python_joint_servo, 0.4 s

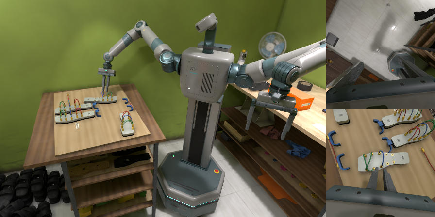R joints 59 134 -104 101 137 -40 -81, 113 -755 88, 39 7 -92, 29 -95 5, 18. L joints -21 128 28 117 122 -76 39, 472 380 319, 0 0 -100, 0 -100 0, 128. Torso joints 682. Base. Camera 1315 276 833, -79 -34 -51, -42 91 4
right.servo_j([1.035, 2.332, -1.824, 1.761, 2.398, -0.697, -1.408])
right.gripper.move(0.018)
left.servo_j([-0.374, 2.229, 0.485, 2.043, 2.132, -1.327, 0.685])
left.gripper.move(0.128)
torso.move(0.682)
base.move(0.000, 0.000, 0.000)

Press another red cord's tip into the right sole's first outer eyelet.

right.servo_j([0.972, 2.368, -1.791, 1.741, 2.546, -0.791, -1.209])
